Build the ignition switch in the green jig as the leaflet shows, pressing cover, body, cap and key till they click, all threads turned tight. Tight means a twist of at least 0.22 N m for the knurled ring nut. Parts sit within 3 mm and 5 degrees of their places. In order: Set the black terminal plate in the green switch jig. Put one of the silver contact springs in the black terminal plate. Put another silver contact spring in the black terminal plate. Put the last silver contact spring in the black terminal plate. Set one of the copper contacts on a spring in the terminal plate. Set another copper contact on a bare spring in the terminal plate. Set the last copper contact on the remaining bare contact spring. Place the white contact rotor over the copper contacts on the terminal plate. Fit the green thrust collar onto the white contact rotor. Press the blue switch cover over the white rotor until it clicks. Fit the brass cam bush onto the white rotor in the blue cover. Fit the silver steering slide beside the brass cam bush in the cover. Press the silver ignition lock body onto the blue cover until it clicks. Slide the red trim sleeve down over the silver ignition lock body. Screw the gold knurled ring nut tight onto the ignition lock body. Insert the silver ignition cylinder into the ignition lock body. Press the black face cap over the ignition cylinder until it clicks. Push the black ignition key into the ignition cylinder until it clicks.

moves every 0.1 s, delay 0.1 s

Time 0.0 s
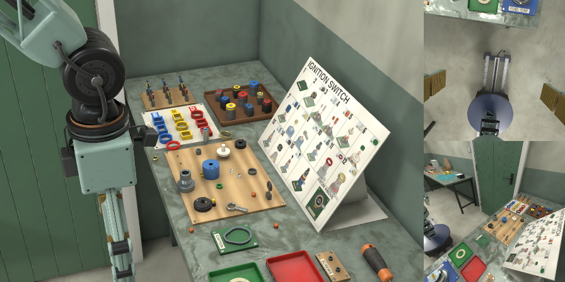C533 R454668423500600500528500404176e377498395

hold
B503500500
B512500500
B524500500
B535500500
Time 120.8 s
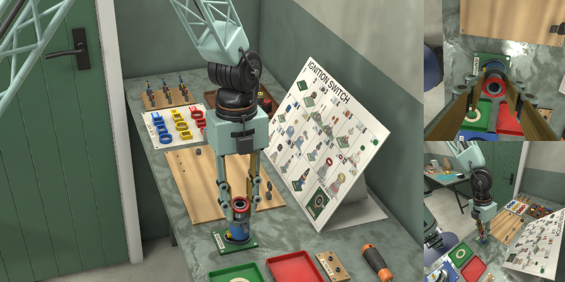C533 R510711499503599488596500527041e459529466

R500507499
R500501499
R500496499
R500491499
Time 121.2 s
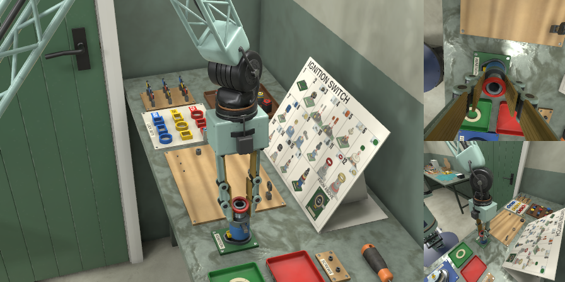C533 R510711499503599488596500527040e458528465

R500487500
R500487500
R500488500
R501488500
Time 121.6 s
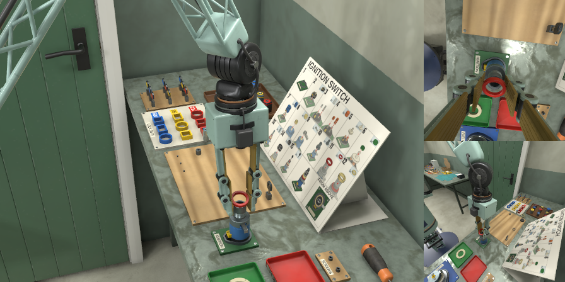C533 R509706499504599488596500527040e456525463

hold
hold
R500502500
hold
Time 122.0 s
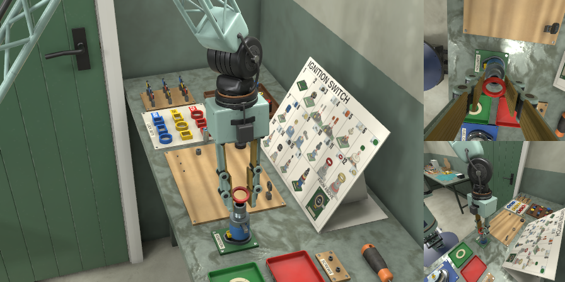C533 R510704499504599488596500527040e455524462

hold
R499505502505500502500
R498509503509500503500
R500510501509500503500
R499507501506500502500
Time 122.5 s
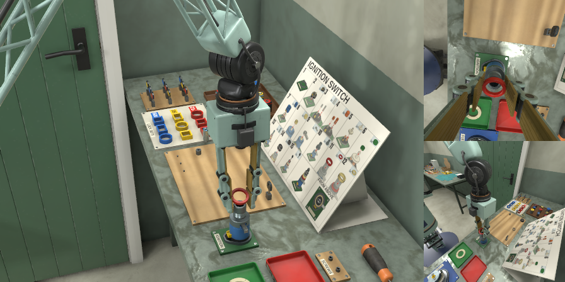C533 R509706499501600496596500527040e458524460

R500504500504500501500
hold
hold
hold
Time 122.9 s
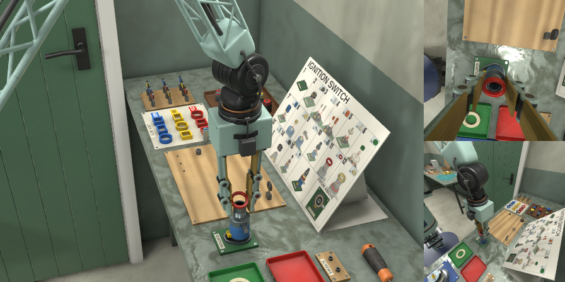C533 R509708499500600500596500527040e459524458

hold
hold
R501501501
R501502501
R501503500
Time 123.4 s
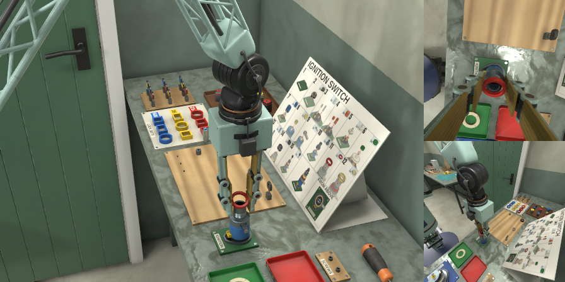C533 R510708500500600500596500527040e459525459

R500503500
R500503500
R500503500
R500503500
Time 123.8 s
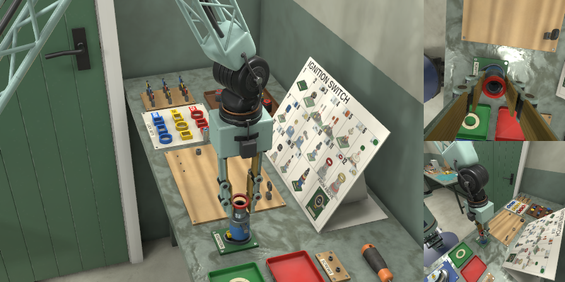C533 R510709500500600500596500527040e460525459

R500503500
R500503500
R500503499
R500503499
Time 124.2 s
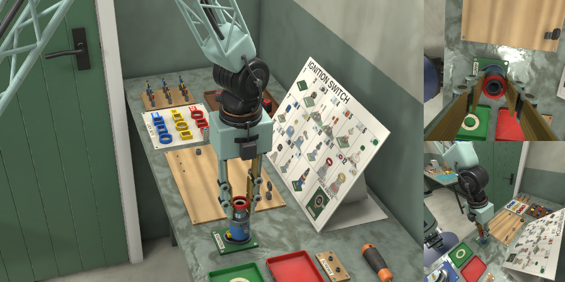C533 R510711500500600500596500527041e461526460

R500503500
hold
hold
hold
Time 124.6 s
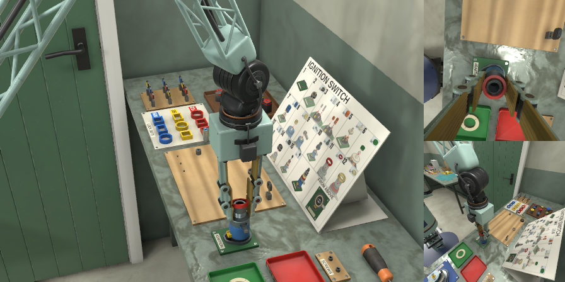C533 R510711499500600500596500527040e461526460

hold
R500500499
hold
R500501499
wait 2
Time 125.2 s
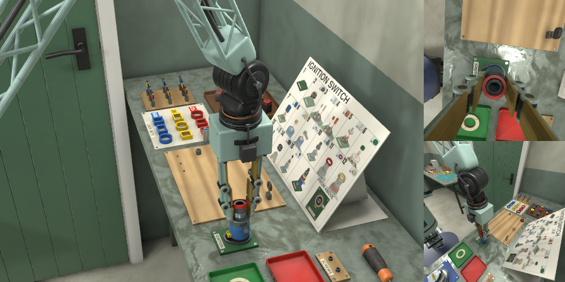C533 R510711499500600500596500527040e461526460

hold
R500500500500500500507
hold
hold
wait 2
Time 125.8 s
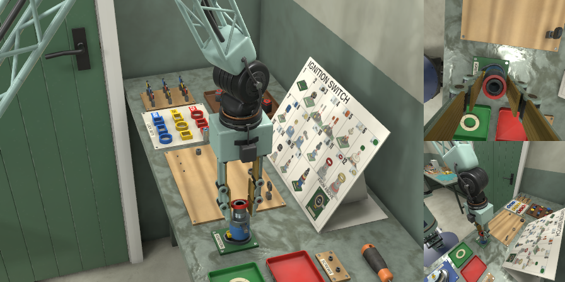C533 R510711499500600500596500527047e461526460

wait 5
R500498500498500500505
R500496500495500499500
R499493502492500498500
R499491503489500496500
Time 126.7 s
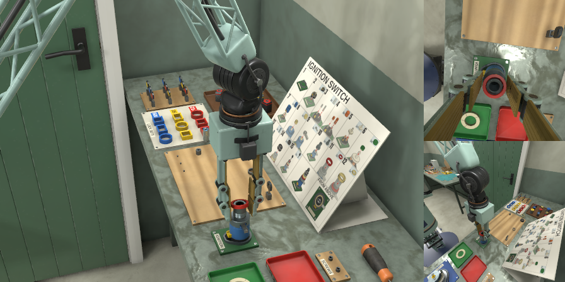C533 R509710499501600496596500527053e459527462

R500489503487500495500
R500490503486500495500
R500491502487500496500
R500493501490500497500
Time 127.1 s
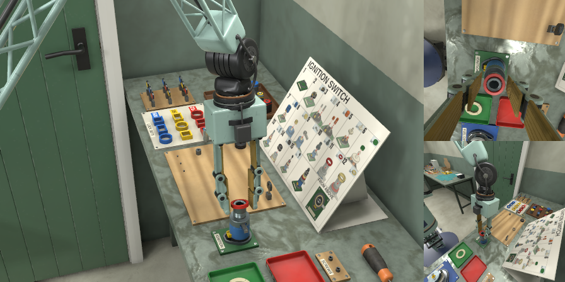C533 R509706500506597478596500527053e454528470

R500495500493500498500
R500497501496500498500
hold
R500500500
